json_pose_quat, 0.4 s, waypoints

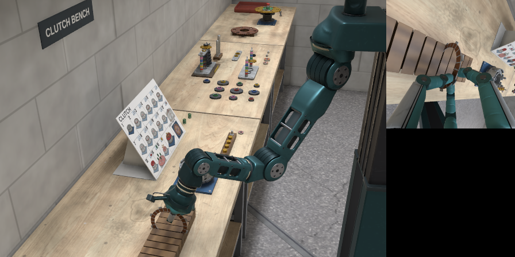R 538 215 975, 29 -45 -85, -28 -89 37, 13, tips 0 -3 147, 18 11 153, -18 11 153. Base. Camera 304 1362 1905, 13 -87 -47, -99 -13 -2
{"arm": {"position": [0.538, 0.215, 0.975], "rotation": [0.214, 0.955, -0.106, 0.176], "gripper": 0.013, "thumb": [0.000, -0.003, 0.147], "index": [0.018, 0.011, 0.153], "middle": [-0.018, 0.011, 0.153]}, "base": [0.000, 0.000, 0.000]}

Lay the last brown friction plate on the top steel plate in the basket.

{"arm": {"position": [0.538, 0.215, 0.978], "gripper": 0.015, "thumb": [0.000, 0.015, 0.135], "index": [0.014, 0.009, 0.151], "middle": [-0.014, 0.009, 0.151]}}
